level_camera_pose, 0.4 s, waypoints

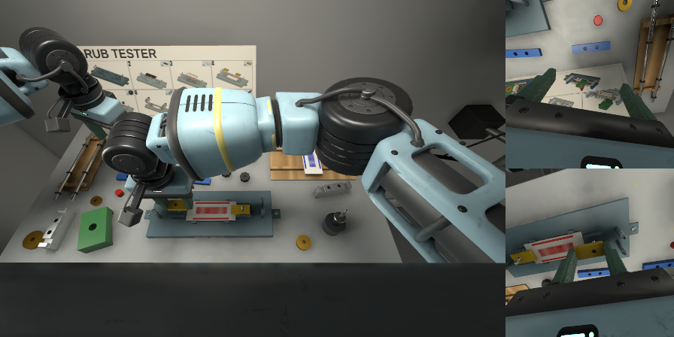R -172 446 205, 0 100 0, -100 0 -1, 45. L -328 393 350, 0 100 0, -93 0 36, 110. Base. Head 0 56. Camera 514, 0 83 56, 100 0 0
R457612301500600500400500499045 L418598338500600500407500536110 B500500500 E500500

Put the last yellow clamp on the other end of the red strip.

R457616301500600500400500499039 L418598337
